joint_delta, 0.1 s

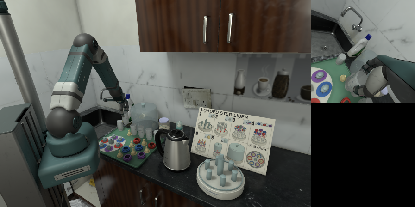R joints -56 38 111 -6 0, 365 483 223, 0 1 -100, 56 83 1, 40, tips 15 19 124, 23 73 125, 7 73 125. Torso joints 805. Base. Camera 164 -662 752, 33 86 -38, 92 -38 -7

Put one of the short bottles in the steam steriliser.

R538428577502498485t500511498i499496499m500494499 B500500500
